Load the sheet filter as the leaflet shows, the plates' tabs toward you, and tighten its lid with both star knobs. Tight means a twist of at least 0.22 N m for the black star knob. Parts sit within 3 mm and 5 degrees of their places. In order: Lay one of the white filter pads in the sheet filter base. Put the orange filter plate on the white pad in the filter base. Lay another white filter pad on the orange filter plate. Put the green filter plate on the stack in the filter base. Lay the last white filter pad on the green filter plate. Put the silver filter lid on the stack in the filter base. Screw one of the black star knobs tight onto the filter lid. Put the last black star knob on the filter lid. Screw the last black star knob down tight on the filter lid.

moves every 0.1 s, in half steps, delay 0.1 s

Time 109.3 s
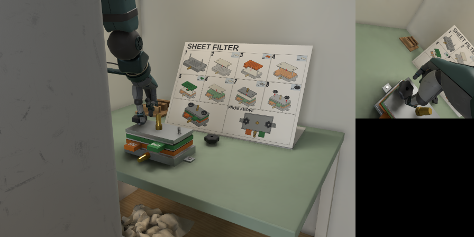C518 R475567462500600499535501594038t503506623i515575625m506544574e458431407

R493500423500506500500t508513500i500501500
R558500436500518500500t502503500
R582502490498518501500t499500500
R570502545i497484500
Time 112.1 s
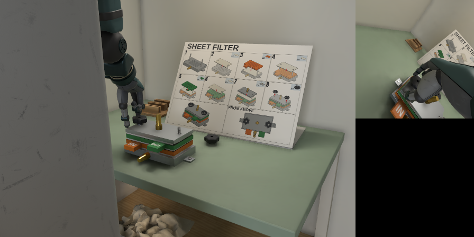C518 R471567453500600500535500594032t517519624i518590626m506544574e458428406

R512500573500496500500i499490499
R446500564499484498500t499499500i500498500
R422500508502484499500i500501501
R434498450503492501500t514513501
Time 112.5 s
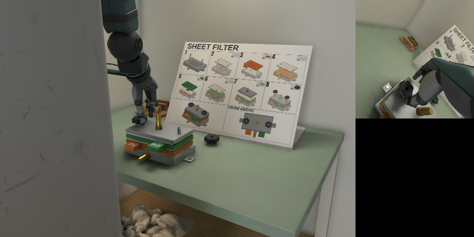C518 R475567462500600499535501594038t503506623i515574625m506544574e458431408

R491500424500506500500t509513500i500501500
R556500435500516500500t502504500
R582502490500518500500t499500500
R573502546i497484499
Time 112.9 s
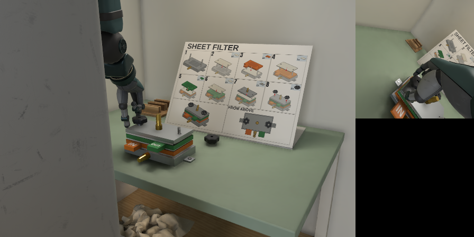C518 R471567453501600501535499594033t517519624i517590626m506544574e458428406

R543498563i500490499
R517498537i500498500
R505500508500500500500i500501501
R503498501
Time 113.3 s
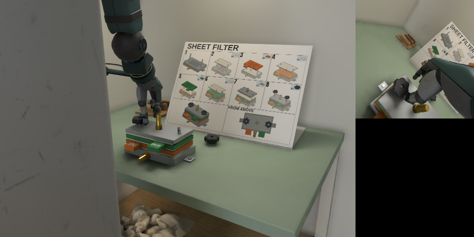C518 R481567461500600500540500592029t513515624i515574625m506544574e462431406

R500500500t502503500i500501500
Rt502503500
hold
R488500503500496500500t503504500
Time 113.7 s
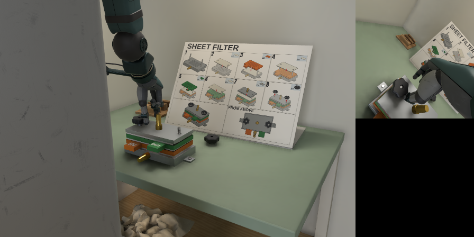C518 R481567461500600500540500592029t514516624i515576625m506544574e462431406

R446500512500488500500
R414500511500482500500t505504500
R420500480t514505501
R465500454t516513500
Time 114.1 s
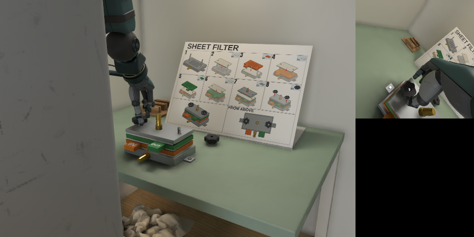C518 R473567461500600499533501594037t505508624i515576625m506544574e457431408

R536502441500512500500t504505500
R579498463501520502500t498500500
R574500507t496497500
R532500546500502500500i500492500
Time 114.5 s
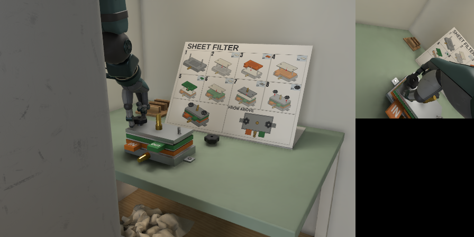C518 R475567454500600500537500593028t518520624i515583626m506544574e459429406

R469500558500488500500i500498500
R428502535500482500500
R430500488t507506501
R468500454500498500500t508511501
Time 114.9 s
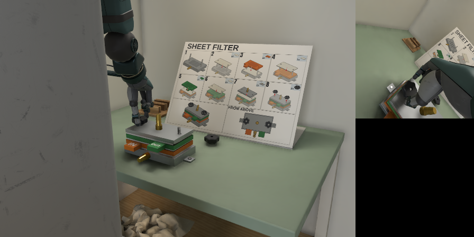C518 R472567461500600500533500594036t509508624i515576625m506544574e457431408

R532500443500512500500t503505500
R572498465500518500500t500501500
R571502506498514501500
R536502544500504500500t499499500i499491500
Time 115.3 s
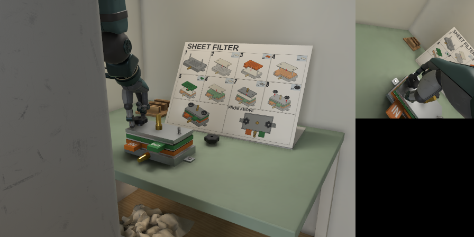C518 R474567454500600500537500593030t516519625i516583626m506544574e459429406

R471500557500490500500i500498500
R426500536500482500500
R429498489502486499500t507504500i500501500
R468498454502498499500t513510501
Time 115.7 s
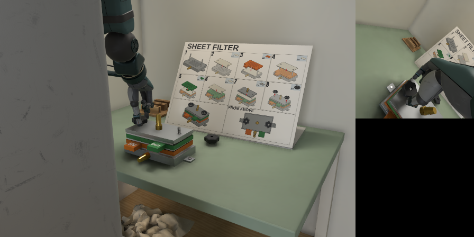C518 R472568461500600499533501594035t505509624i515576626m506544574e457431408

R534500442500512500500t504504500
R575500465501518502500t500501500
R574502507498514501500i499495500
R543500534i498490499
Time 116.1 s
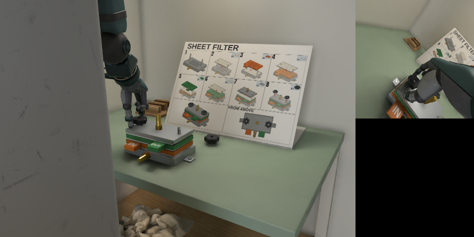C518 R474567454500600500537499593031t516518625i517584626m506544574e459429406

R491498527500496500500i499497500
R458500501501488497500i499500500
R464498492499480491500i500501500
R483498497496476486500
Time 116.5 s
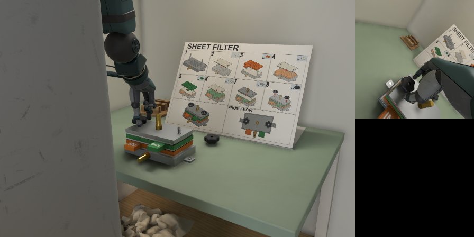C518 R475568458501600500536500593028t514517624i515576626m506544574e459430407

R494498502494474483500
R496500501495474482500
R496500501497472481500
R494500499497472481500
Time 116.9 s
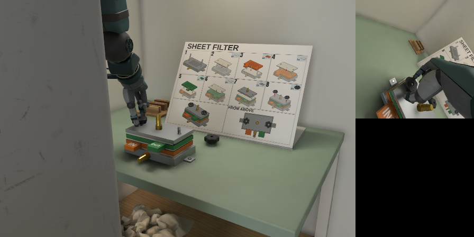C518 R473567457512599498519500598028t515517624i515576625m506544574e457430407

R496500501499474479500
R496502501501478483500
R497502499500486488500
R499500498
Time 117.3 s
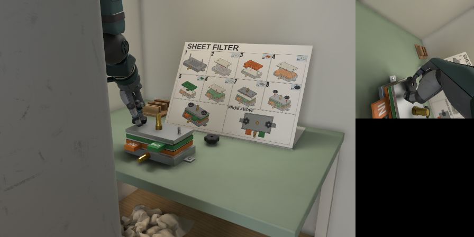C518 R473567457526597500500500600028t515517624i515576625m506544574e456430408

hold
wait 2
Rt500505500i500495500
R500502500
Rt500505500i500495500
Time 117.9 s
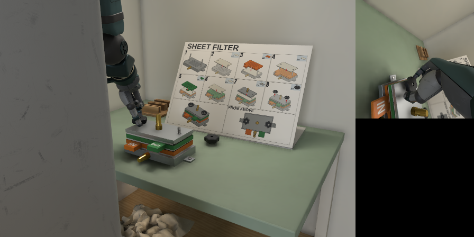C518 R473567457528596501498500600026t515518625i515575626m506544574e456430408

Rt500501500i500501500
Rt501508498i501491498m500500499
Rt502517496i502482496m500500497
Rt502523494i503475493
R500500500501502502500m500500497
R502500499500508507500t503523494i503476493m500500497
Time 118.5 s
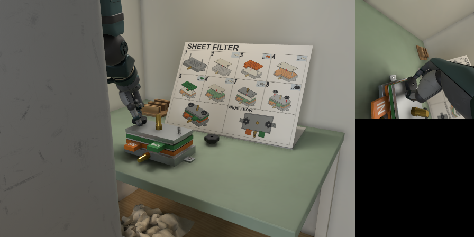C518 R473567457528596501498500600020t514522624i515572625m506544571e456430408

R503500498500516512500m500500497
R504498499500524519500m500500497
R506498498501532523500
R506498498505536526500t506523494m500500497
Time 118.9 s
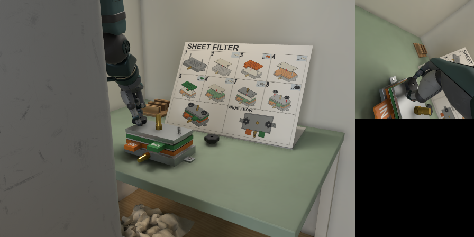C518 R473567457518598498510500599020t512522624i516572625m506544568e456430408

R506500498506538524500
R508500497506538524500
R508500497508538523500t510523494m500501497
R507500496511538524500
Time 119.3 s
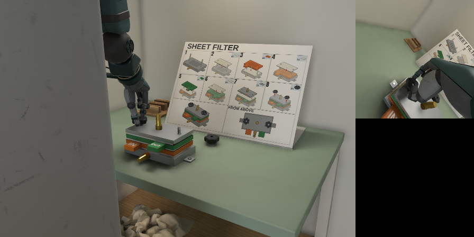C518 R473567458500600500535500594019t509523624i517571625m506544565e458430407

R508500495513538523500t512523494i501478494
R510500493513536523500
R509500492514534522500t514523494
R507502493512530518500
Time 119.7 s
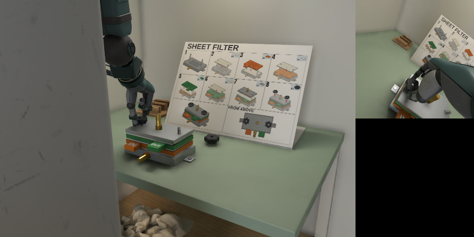C518 R473567458485598511558500582019t508523624i517571625m506545563e459431407

R507502493509522513500t515523494
R506500494505514508500
hold
Rt516522494
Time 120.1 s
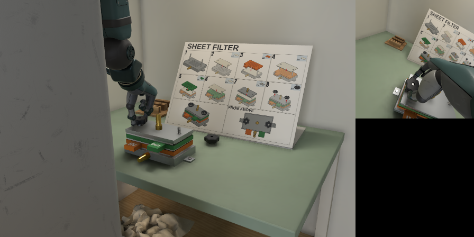C518 R473567457479596519568500574019t509524623i517572626m506545563e460432407

R507500496
Rt517523494
hold
hold
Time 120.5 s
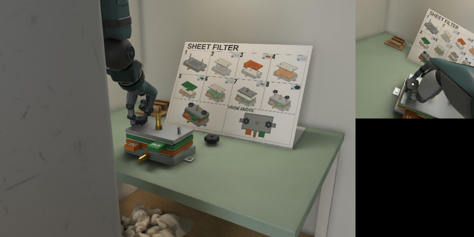C518 R473567457479596519568500574020t511524624i517572626m506545563e460432407

Rt508512498i500488498
Rt499500500i500499500
Rt499498500i500502500
Rt499496500i500504500
Rt502492500i500506500m500499503
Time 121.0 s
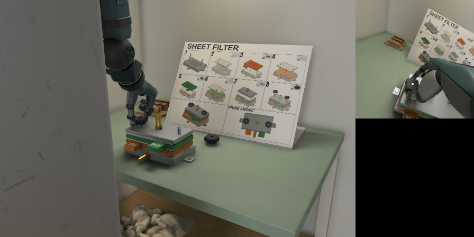C518 R473567457479596519568500573023t510522624i517574626m506545563e460432407

Rt503493500i499506499m500499507
Rt504496500i499502499m500498507
Rm500499507
R500494500m500500505
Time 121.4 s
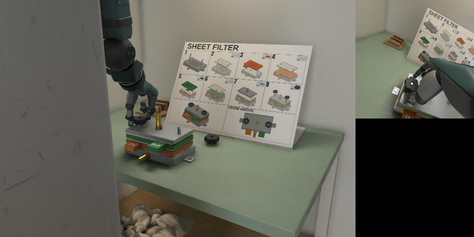C518 R474567457479596519568500573031t514515624i516579625m506543569e461432407

R500484500
R500476500m500501502
R500474500
R500478500
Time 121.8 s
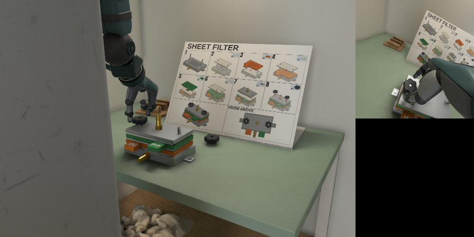C518 R474564457479596519568500573031t514515624i516579625m506543574e460429406

hold
hold
hold
R513494508500502500500
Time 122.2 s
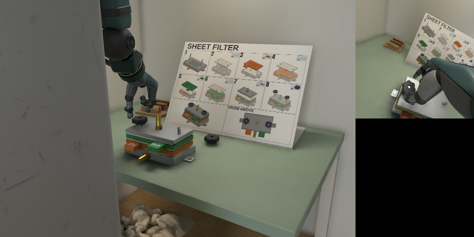C518 R474562457479596519568500573031t514515624i516579625m506544574e460427405

R531486515502506499500
R565482522503514501500
R594484523504520502500
R615500516504524502500
